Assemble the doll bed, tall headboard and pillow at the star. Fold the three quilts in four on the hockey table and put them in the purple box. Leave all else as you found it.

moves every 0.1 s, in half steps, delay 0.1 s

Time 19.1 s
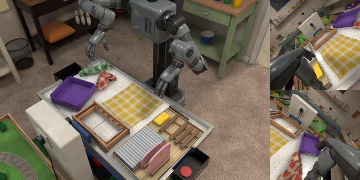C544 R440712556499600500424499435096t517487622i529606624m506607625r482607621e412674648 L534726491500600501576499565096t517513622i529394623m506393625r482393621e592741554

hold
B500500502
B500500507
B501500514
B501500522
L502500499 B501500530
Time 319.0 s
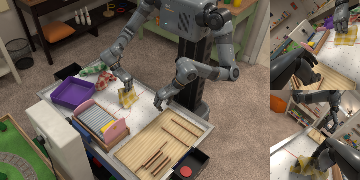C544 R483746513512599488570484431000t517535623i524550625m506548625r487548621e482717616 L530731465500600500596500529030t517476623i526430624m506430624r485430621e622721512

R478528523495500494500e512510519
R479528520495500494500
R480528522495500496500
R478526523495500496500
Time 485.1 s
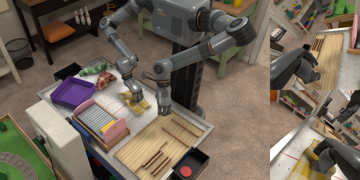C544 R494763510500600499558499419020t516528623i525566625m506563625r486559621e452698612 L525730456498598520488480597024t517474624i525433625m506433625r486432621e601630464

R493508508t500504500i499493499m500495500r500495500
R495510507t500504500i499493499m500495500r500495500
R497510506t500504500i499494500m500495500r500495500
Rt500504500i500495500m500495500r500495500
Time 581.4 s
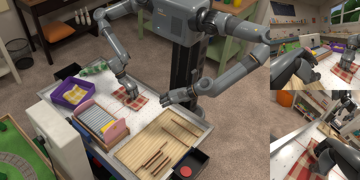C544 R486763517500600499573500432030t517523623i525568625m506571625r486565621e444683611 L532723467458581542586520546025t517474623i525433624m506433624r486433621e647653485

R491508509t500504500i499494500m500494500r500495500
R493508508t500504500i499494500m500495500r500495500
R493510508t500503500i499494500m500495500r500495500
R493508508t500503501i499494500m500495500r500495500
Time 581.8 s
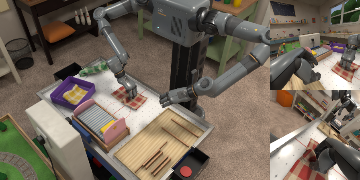C544 R485763518500600500573500432018t517529623i525562625m506565625r486559621e444683612 L532723467458581542586520546025t517474623i525433624m506433624r486433621e647653485

R491508509t500504500i499493499m500495500r500495500
Rt500504500i499493499m500495500r500495500
Rt500505500i499493500m500495500r500495500
Ri499494500m500495500r500495500
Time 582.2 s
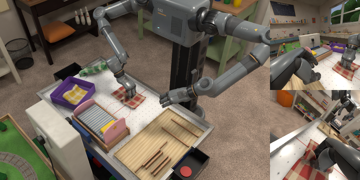C544 R484763519500600500573500432007t517533623i524555625m506559625r487553621e444682613 L532723467458581542586520546025t517474623i525433624m506433624r486433621e647653485

Rt500505500i499493499m500494500r500495500
Rt500507500m500494500
Rt500502500i500496499m500494500
Rt500502499m500494499
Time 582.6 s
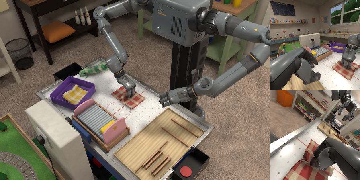C544 R484762519500600500573500432002t517535625i524553626m506553626r487548621e443682613 L532723467458581542586520546025t517474623i525433624m506433624r486433621e647653485

Rt501512496i499492497m500496498
Rt502522493i499487495m500495497
R496510505t504531488i499482492m500492495
Rt504532487
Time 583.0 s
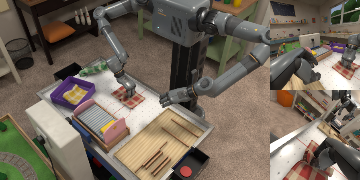C544 R484762519500600500574500432001t516535624i524552625m506552625r487548621e443682613 L532723467458581542586520546025t517474623i525433624m506433624r486433621e647653485

hold
Rt504530487
hold
R496506502
R496500502
R498492501
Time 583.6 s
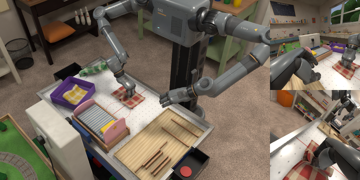C544 R484762519500600500573500432000t516536624i524552625m506553625r487548621e443682614 L532723467458581542586520546025t517474623i525433624m506433624r486433621e647653485

R498484501
R500474500
R500468500
R500466500
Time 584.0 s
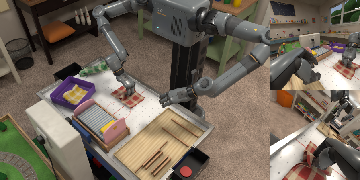C544 R484758519500600500573500432000t516536624i524552625m506553626r487548621e443681614 L532723467459581542586520546025t517474623i525433624m506433624r486433621e647653485

R500466500
R499466498
R500466500
R498466501502500499500
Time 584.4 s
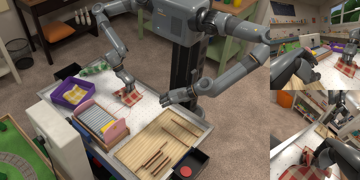C544 R484751519500600500573500432000t516536624i524552625m506553626r487548621e442677615 L532723467459581542586520546025t517474623i525433624m506433624r486433621e647653485

R498466501
R498466501
R499466503
R498466501
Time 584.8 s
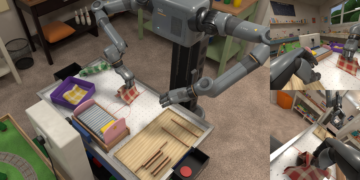C544 R483743519500600501573500432000t516536624i524552625m506553626r487548621e441673617 L532723467459581542586520546025t517474623i525433624m506433624r486433621e647653485

R498466501
R498466501
R499466503
R498470501
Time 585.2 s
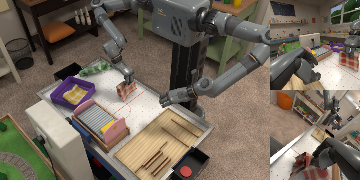C544 R483736519500600501573500432000t516536624i524552625m506553626r487548621e441670618 L532723467459581542586520546025t517474623i525433624m506433624r486433621e647653485

R498474501
R498482501
R499488503
R498492501
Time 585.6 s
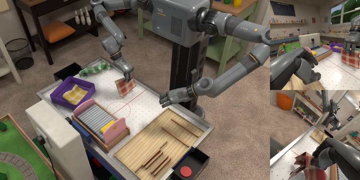C544 R483731520500600501573500432000t516536624i524552625m506553626r487548621e440667618 L532723467459581542586520546025t517474623i525433624m506433624r486433621e647653485

hold
hold
hold
hold
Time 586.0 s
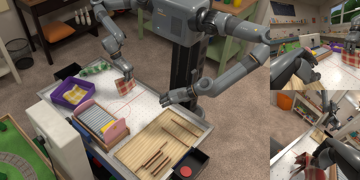C544 R483731520500600501573500432000t516536624i524552625m506553626r487548621e440667619 L532723467459581542586520546025t517474623i525433624m506433624r486433621e647653485

hold
hold
hold
hold
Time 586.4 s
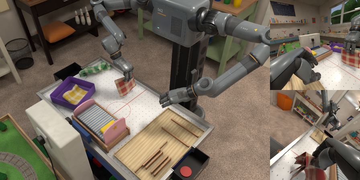C544 R483731520500600501573500432000t516536624i524552625m506553626r487548621e440667619 L532723467459581542586520546025t517474623i525433624m506433624r486433621e647653485

hold
hold
hold
hold
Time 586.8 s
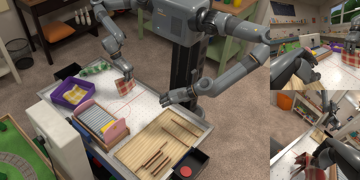C544 R483731520500600501573500432000t516536624i524552625m506553626r487548621e440667619 L532723467459581542586520546025t517474623i525433624m506433624r486433621e647653485

hold
hold
hold
hold
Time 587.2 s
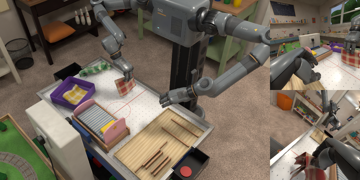C544 R483731520500600501573500432000t516536624i524552625m506553626r487548621e440667619 L532723467459581542586520546025t517474623i525433624m506433624r486433621e647653485

R502506499501500502500
R504512498502500504500e498498492
R504520495505500506500
R508526494506500508500
R513534491508500511500
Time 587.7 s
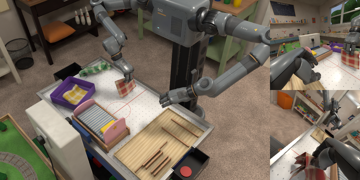C544 R483734519497600503573505432000t516536624i524552625m506553626r487548621e440668615 L532723467459581542586520546025t517474623i525433624m506433624r486433621e647653485

R516538487511500512500
R518536482512500514500
R523532479511500512500
R527528475510500511500
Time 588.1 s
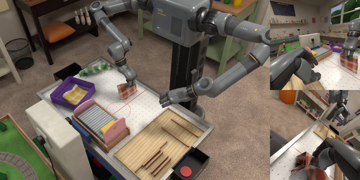C544 R486741517489599510572515433000t516536624i524552625m506553625r487548621e440672608 L532723467459581542586520546025t517474623i525433624m506433624r486433621e647653485

R529524474510500511500
R531522473510498511500
R531522473507500510500
R528524472506500508500
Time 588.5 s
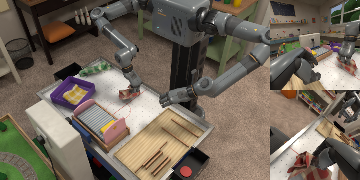C544 R492746512481597518571526435000t516536624i524552625m506553625r487548621e443676595 L532723467459581542586520546025t517474623i525433624m506433624r486433621e647653485

R527524475505500506500
R529524474505500504500
R529522474503500505500
R529524474503500505500
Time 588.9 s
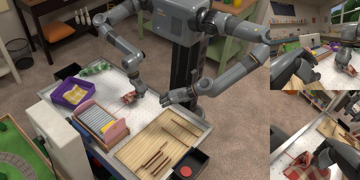C544 R499752505476594523569533436000t516536624i524552625m506553625r487548621e448681582 L532723467459581542586520546025t517474623i525433624m506433624r486433621e647653485

R527522475505500504500
R525520478505500504500
R519516481
R515512485501500502500
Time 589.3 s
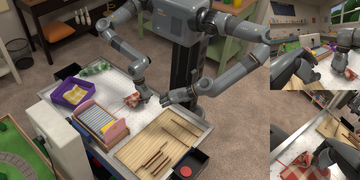C544 R503756501473593526568537437000t516536624i524552625m506553625r487548621e452683576 L532723467459581542586520546025t517474623i525433624m506433624r486433621e647653485

R511508490501500502500
hold
hold
R501500502
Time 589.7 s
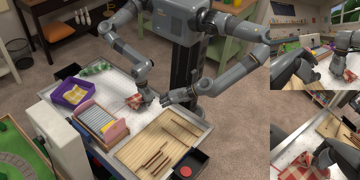C544 R506758498472592526567539437000t516536624i524552625m506553625r487548621e455685572 L532723467459581542586520546025t517474623i525433624m506433624r486433621e647653485

hold
hold
hold
R496494505
R489486510
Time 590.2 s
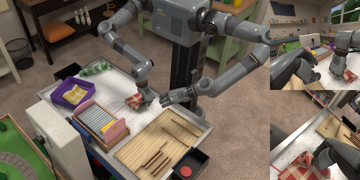C544 R506758499472592526567539437000t516536624i524552625m506553625r487548621e454685573 L532723467459581542586520546025t517474623i525433624m506433624r486433621e647653485

R481478516
R474470523e476474524
R468460530501498502500
R466454534501500502500
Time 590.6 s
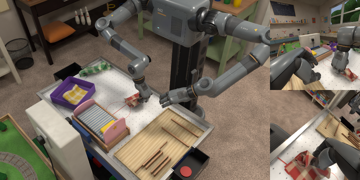C544 R501753502472592526568539437000t516536624i524552625m506553625r487548621e451681576 L532723467459581542586520546025t517474623i525433624m506433624r486433621e647653485

R465452532503506501500
R465448532505512502500
R467446528506516503500
R468444526507520505500
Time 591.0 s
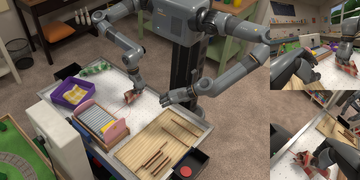C544 R494742510472591529563541434000t516536624i524552625m506553625r487548621e445675584 L532723467459581542586520546025t517474623i525433624m506433624r486433621e647653485

R469444527507520505500
R469446527506520503500
R464450530506522503500
R459456535507524505500
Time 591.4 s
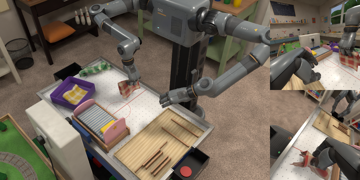C544 R486729517475589538550546426000t516536624i524552625m506553625r487548621e441666593 L532723467458581542586520546025t517474623i525433624m506433624r486433621e647653485

R456466537510526506500
R451476537513528504500
R446482535513530502500
R442484535513528502500e495470534
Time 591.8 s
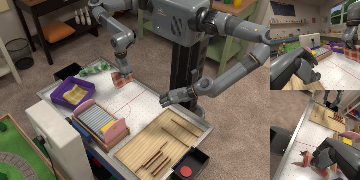C544 R477723524480585548534552422000t516536624i524552625m506553625r487548621e439662599 L532723467458581542586520546025t517474623i525433624m506433624r486433621e647653485

R440486536513528502500e497474538
R439486534513526502500e499480532
R438488532513526502500
R437492531511526503500
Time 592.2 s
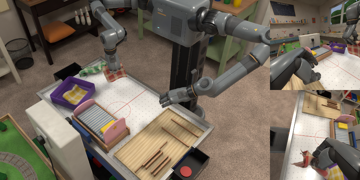C544 R463720532491580560515560422000t516536624i524552625m506553625r487548621e439656609 L532723467459581542586520546025t517474623i525433624m506433624r486433621e647653485

R436494529511526503500
R434494530513526502500
R433496528511528503500
R434498525508528503500
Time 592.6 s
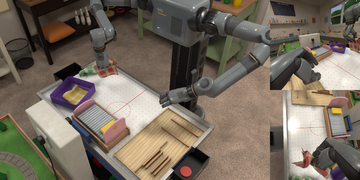C544 R451718538501575566500566425000t515536624i524551625m506553625r487548621e439654613 L532723467459581542586520546025t517474623i525433624m506433624r486433621e647653485

R432500522505526502500
R430502516503524501500
R428504513501522502500
R428504508500522500500
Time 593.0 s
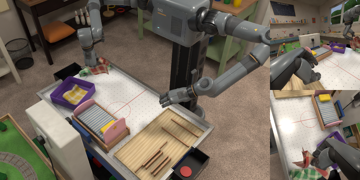C544 R436718542514573567486568428000t515536624i524551625m506553625r487548621e439654616 L532723467459581542586520546025t517474623i525433624m506433624r486433621e647653485

R429504506500522500500
R429506503501522502500
R437506501501518502500
R450506499500514500500e501502484
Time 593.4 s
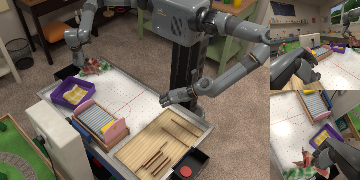C544 R421719543524573564474568432000t515536624i524551625m506553625r487548621e439655615 L532723467459581542586520546025t517474623i525433624m506433624r486433621e647653485

R463504499498510501500e498498488
R474504498499508503500
R487502500
hold
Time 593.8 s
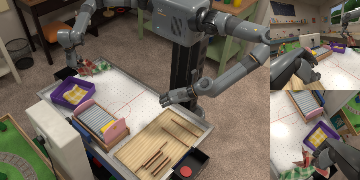C544 R414721543529573562469568434000t515536624i524551625m506553625r487548621e439655612 L532723467459581542586520546025t517474623i525433624m506433624r486433621e647653485

hold
hold
hold
hold
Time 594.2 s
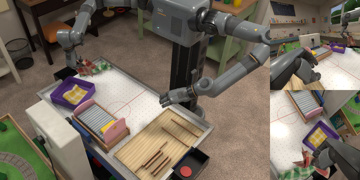C544 R414720543528573562469568434000t515536624i524551625m506553625r487548621e439655612 L532723467459581542586520546025t517474623i525433624m506433624r486433621e647653485

hold
hold
hold
hold
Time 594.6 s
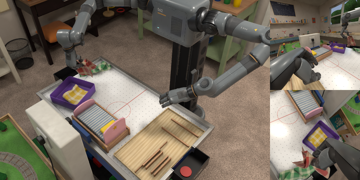C544 R414720543528573562469568434000t515536624i524551625m506553625r487548621e439655612 L532723467459581542586520546025t517474623i525433624m506433624r486433621e647653485

R500506500
R500512500
R500520500
R500524500500502500500
R499532498
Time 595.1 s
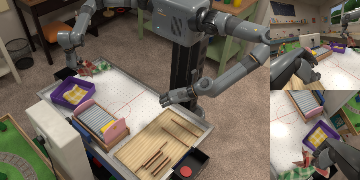C544 R414723543528573562469568434000t515536624i524551625m506553625r487548621e439656612 L532723467459581542586520546025t517474623i525433624m506433624r486433621e647653485

R499536498
R499536494497500499500
R494532488496500502500
R489524479495500503500
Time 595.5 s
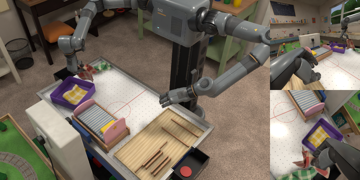C544 R414730542529574561468568434000t515536624i524551625m506553625r487548621e439660611 L532723467459581542586520546025t517474623i525433624m506433624r486433621e647653485

R487518471495500503500
R483514468495500503500
R482512466493500504500
R485512467493500504500
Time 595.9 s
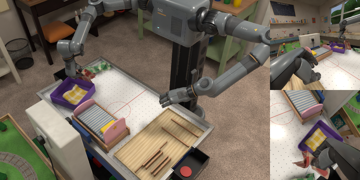C544 R411735536528576559467565431000t515536624i524551625m506553626r487548621e439663606 L532723467459581542586520546025t517474623i525433624m506433624r486433621e647653485

R486514469493500504500
R485518472491500505500
R486520473489500506500
R489524474488500506500
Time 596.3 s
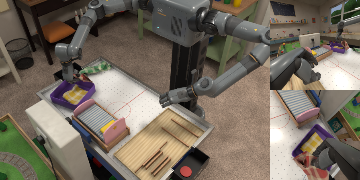C544 R407738529526580554466560428000t515536624i524551625m506553626r487548621e440666600 L532723467459581542586520546025t517474623i525433624m506433624r486433621e647653485

R487524475488500506500e502508490
R488526477489500506500
R490526476488500506500
R488528477488500506500
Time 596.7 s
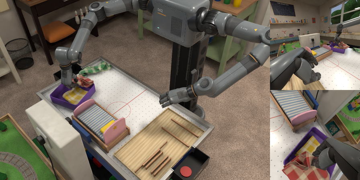C544 R405743523523585547464552423000t515536624i524551625m506553626r487548621e440668598 L532723467459581542586520546025t517474623i525433624m506433624r486433621e647653485

R488526477488500506500
R491528478486500507500
R490528480486502507500
R492524484488500506500
